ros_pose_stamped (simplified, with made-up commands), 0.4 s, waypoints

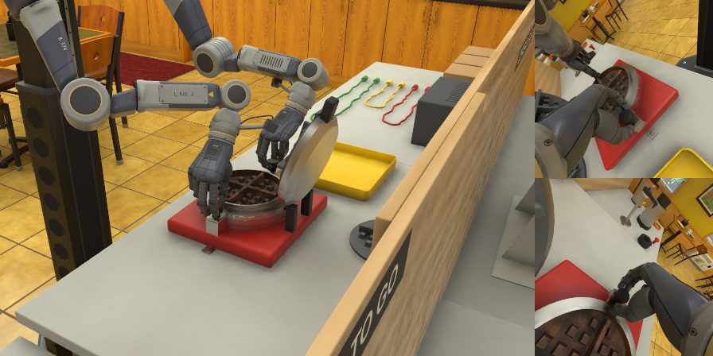R 497 -130 900, 0 0 -100, 11 -99 0, 29, tips 15 25 124, 24 68 126, 6 69 126, -10 40 66, -22 39 60. L 497 126 900, 0 1 -100, 31 95 0, 30, tips 15 -25 124, 24 -69 125, 6 -69 125, -10 -40 66, -21 -39 59. Base. Camera 1046 -929 1484, -42 78 -47, 87 48 3
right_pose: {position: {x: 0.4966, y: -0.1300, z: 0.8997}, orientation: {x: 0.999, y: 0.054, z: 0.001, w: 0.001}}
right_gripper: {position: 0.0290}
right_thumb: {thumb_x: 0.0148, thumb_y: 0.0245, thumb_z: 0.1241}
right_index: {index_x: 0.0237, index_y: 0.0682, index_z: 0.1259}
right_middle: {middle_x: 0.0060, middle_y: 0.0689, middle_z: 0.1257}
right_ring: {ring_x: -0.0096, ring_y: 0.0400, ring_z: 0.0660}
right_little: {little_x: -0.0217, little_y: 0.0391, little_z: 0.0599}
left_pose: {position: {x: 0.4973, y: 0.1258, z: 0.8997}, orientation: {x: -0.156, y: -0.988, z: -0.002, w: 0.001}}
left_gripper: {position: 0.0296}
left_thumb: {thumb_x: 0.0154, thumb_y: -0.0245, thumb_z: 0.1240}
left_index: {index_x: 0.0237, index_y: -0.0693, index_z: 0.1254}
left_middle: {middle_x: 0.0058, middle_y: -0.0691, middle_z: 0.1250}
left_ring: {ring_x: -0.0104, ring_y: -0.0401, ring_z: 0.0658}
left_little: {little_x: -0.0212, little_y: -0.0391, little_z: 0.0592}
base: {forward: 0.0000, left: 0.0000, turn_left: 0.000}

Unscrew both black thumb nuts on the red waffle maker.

right_pose: {position: {x: 0.4974, y: -0.1303, z: 0.8999}, orientation: {x: 0.997, y: 0.077, z: 0.000, w: 0.000}}
right_gripper: {position: 0.0081}
right_thumb: {thumb_x: 0.0191, thumb_y: 0.0619, thumb_z: 0.1085}
right_index: {index_x: 0.0209, index_y: 0.0481, index_z: 0.1188}
right_middle: {middle_x: 0.0051, middle_y: 0.0497, middle_z: 0.1170}
right_ring: {ring_x: -0.0096, ring_y: 0.0400, ring_z: 0.0630}
right_little: {little_x: -0.0207, little_y: 0.0391, little_z: 0.0578}
left_pose: {position: {x: 0.4989, y: 0.1260, z: 0.8990}, orientation: {x: -0.383, y: -0.924, z: -0.001, w: -0.002}}
left_gripper: {position: 0.0069}
left_thumb: {thumb_x: 0.0219, thumb_y: -0.0738, thumb_z: 0.0983}
left_index: {index_x: 0.0206, index_y: -0.0434, index_z: 0.1148}
left_middle: {middle_x: 0.0047, middle_y: -0.0453, middle_z: 0.1132}
left_ring: {ring_x: -0.0101, ring_y: -0.0401, ring_z: 0.0617}
left_little: {little_x: -0.0201, little_y: -0.0392, little_z: 0.0556}
base: {forward: -0.0001, left: -0.0001, turn_left: 0.000}
